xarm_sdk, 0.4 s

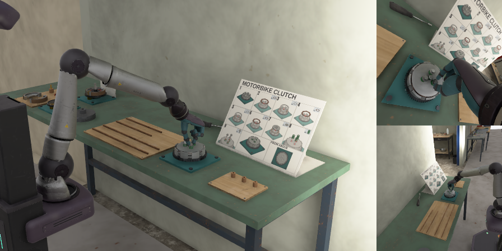R 564 -146 81, 0 0 -100, 98 -18 0, 4, tips 14 33 125, 16 60 125, 6 44 74, -10 41 66, -21 39 59. Base. Camera -635 -1314 787, 66 66 -36, 70 -71 0
arm.set_servo_cartesian([563.6, -146.0, 80.8, 180.0, -0.3, 79.8])
arm.set_gripper_position(32)
arm.move_thumb(14.5, 33.3, 124.7)
arm.move_index(15.7, 60.2, 125.4)
arm.move_middle(6.4, 43.5, 74.1)
arm.move_ring(-10.0, 40.6, 66.0)
arm.move_little(-21.3, 38.7, 59.5)
base.move(0.0, 0.0, 0.0)

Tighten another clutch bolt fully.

arm.set_servo_cartesian([563.7, -146.0, 74.1, 179.9, -0.3, 79.8])
arm.set_gripper_position(0)
arm.move_thumb(15.5, 46.7, 121.5)
arm.move_index(17.3, 48.5, 122.2)
arm.move_middle(6.4, 43.5, 72.1)
arm.move_ring(-10.0, 40.6, 64.0)
arm.move_little(-20.7, 38.6, 58.5)
base.move(0.0, -0.1, 0.0)
